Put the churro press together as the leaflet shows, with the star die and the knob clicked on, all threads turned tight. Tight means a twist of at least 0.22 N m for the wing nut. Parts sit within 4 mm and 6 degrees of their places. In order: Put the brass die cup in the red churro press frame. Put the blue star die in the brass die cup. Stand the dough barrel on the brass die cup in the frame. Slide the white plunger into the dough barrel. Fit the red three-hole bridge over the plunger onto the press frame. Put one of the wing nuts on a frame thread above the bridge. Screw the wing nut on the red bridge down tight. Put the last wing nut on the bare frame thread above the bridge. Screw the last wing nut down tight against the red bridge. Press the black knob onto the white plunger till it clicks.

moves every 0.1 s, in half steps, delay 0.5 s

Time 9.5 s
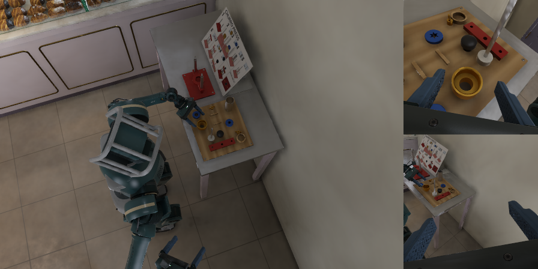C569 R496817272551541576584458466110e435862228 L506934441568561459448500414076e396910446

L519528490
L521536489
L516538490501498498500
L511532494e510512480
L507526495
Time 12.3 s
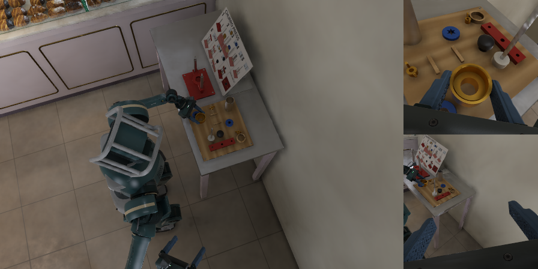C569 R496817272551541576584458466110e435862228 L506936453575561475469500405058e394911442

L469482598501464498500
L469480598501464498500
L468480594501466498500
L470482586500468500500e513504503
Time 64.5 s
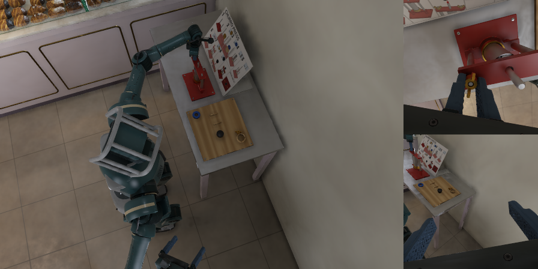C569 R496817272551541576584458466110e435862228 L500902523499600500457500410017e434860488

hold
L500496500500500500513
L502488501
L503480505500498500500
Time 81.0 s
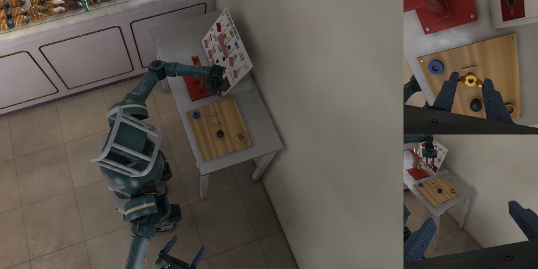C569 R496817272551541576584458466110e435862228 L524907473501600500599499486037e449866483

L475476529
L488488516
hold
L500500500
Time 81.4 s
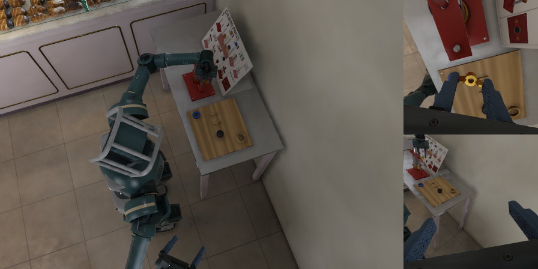C569 R496817272551541576584458466110e435862228 L511896488501600500599499483037e438860487

hold
L500500503
L501502514
L504504522
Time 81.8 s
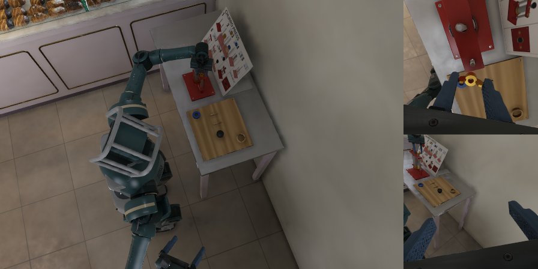C569 R496817272551541576584458466110e435862228 L509894491500600500599500483037e435858488

L504508520
L502512513503500500500
L500514506
L499514502
L500518500
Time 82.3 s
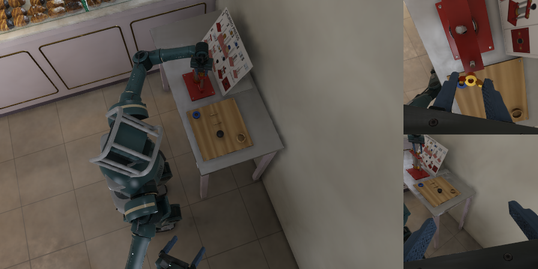C569 R496817272551541576584458466110e435862228 L509894493500600500599500483037e436858488

L500520500
L500514500
hold
hold
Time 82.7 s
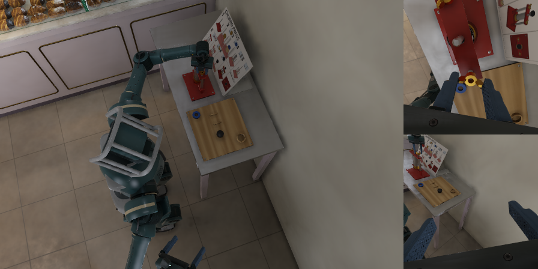C569 R496817272551541576584458466110e435862228 L510897495500600502599500483037e435859488

L500504500500546500500
L500504500499592502500
L500504500499610502500
L500504500499612502500
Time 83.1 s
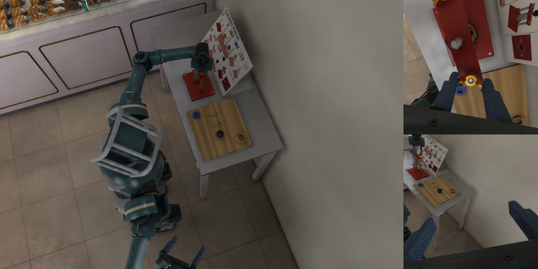C569 R496817272551541576584458466110e435862228 L510899495500600502599500483037e435859488

L500504500502612501500
L500504500502614501500
L501504498500612503500
L501504498500614503500
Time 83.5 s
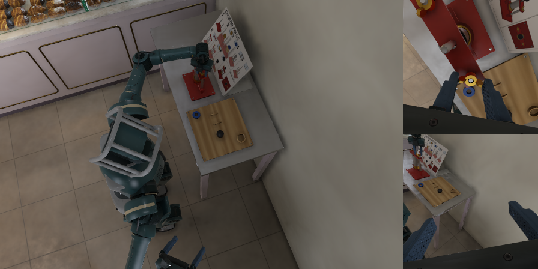C569 R496817272551541576584458466110e435862228 L510899495501600501583500445037e435859488

L501504498502614501500
L501504498502614501500
L501504498502614501500
L501504498502606501510
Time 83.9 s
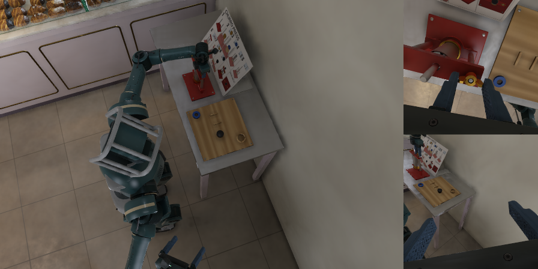C569 R496817272551541576584458466110e435862228 L510899495501600501518501402037e435858488

L500504497500568500500
hold
L500500500500504500500
L501500498
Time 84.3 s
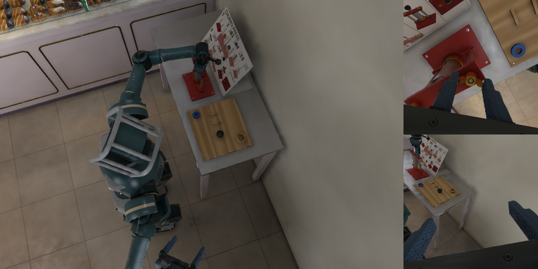C569 R496817272551541576584458466110e435862228 L510899495501600501432501426037e435858488

L509498484
L512496465
L488496453500496500500
L460498454500490500500
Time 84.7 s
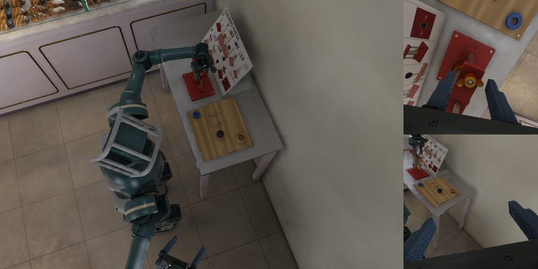C569 R496817272551541576584458466110e435862228 L510900495501600501414501450047e434858488

L450498475500488500500
L459498498500488500500
L470500519499488502500
L477500533499488502500
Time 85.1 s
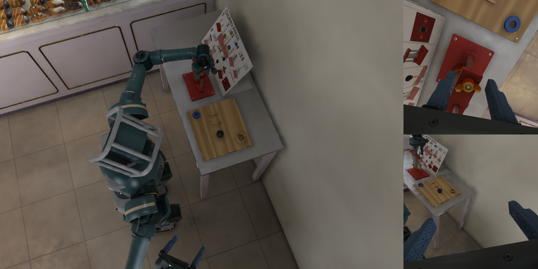C569 R496817272551541576584458466110e435862228 L511899490501600501414501450047e435858488

L486500541500488500500
L500500543500486500500
L519502530500488500500
L532502515500488500500
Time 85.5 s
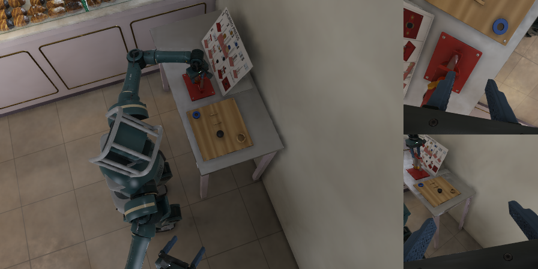C569 R496817272551541576584458466110e435862228 L502899486501600502418502442047e426855489

L540502500501488498500
L541502483501488498500
L535502464501488498500
L525500453500490500500
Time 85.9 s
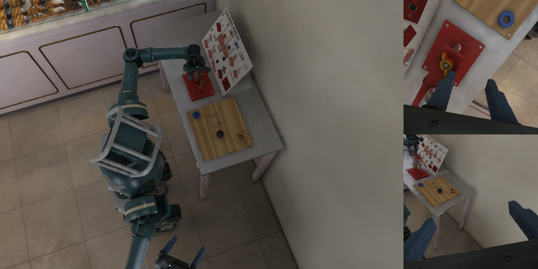C569 R496817272551541576584458466110e435862228 L500899494500600500424501435046e426855489

L506500454500490500500
L488502465500488500500
L473502479498488499500
L464500495500488500500
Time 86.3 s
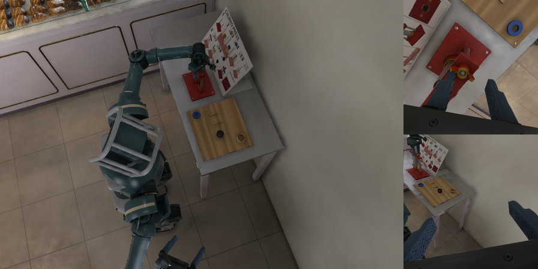C569 R496817272551541576584457466110e435862228 L507899493501600501430501429047e433858488

L463500512499488502500
L468500528499488502500
L480500538500488500500
L497500540500488500500
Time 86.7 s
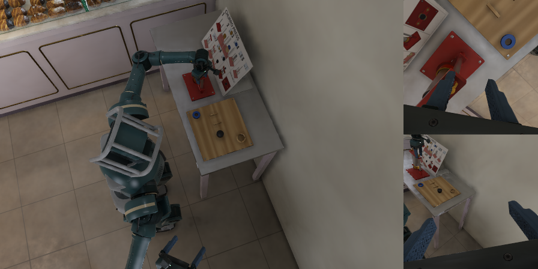C569 R496817272551541576584458466110e435862228 L507899485501600502437502422047e432858488

L518500531500488500500
L531500519500488500500
L541500504501488498500
L546500487501488498500
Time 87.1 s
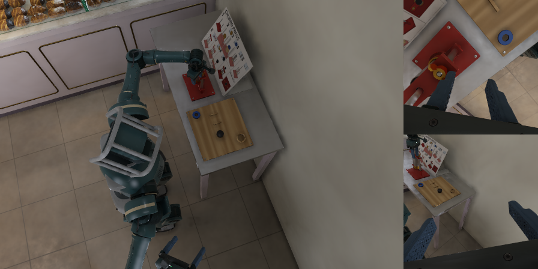C569 R496817272551541576584458466110e435862228 L501900488501600501443501418046e425855489

L542500470501488498500
L533502460500488500500
L512502460500490500500
L491502465500490500500
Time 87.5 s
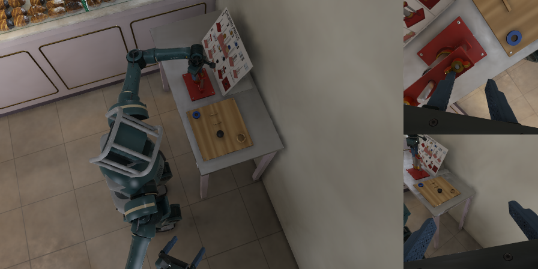C569 R496817272551541576584458466110e435862228 L505899493500600501450501413046e431857489

L473500476500490500500
L463500491498488499500
L461498511498488499500
L465500525500488500500
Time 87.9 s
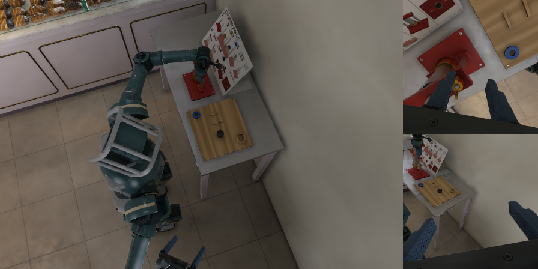C569 R496817272551541576584458466110e435862228 L512900488500600501459501409047e437860487

L477500533502488501500
L492500536500488500500
L515500532499488502500
L530500526502486501500
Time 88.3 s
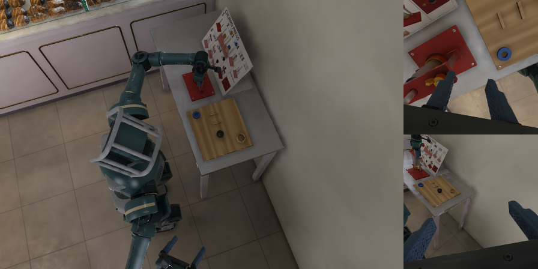C569 R496817272551541576584458466110e435862228 L507900484501600501466502406047e430858489

L543502509503488500500
L549502493501488498500
L545500476498488499500
L533500468500490500500
